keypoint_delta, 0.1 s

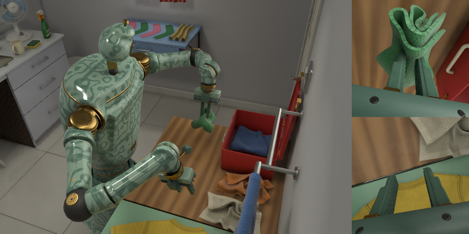R -1 874 715, 28 95 16, 90 -20 -39, 39. L 100 882 1149, -9 97 -22, 93 0 -36, 15. Base. Camera 1026, -2 61 79, 100 4 0

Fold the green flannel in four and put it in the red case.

R500500500 L512469477493500503507500498
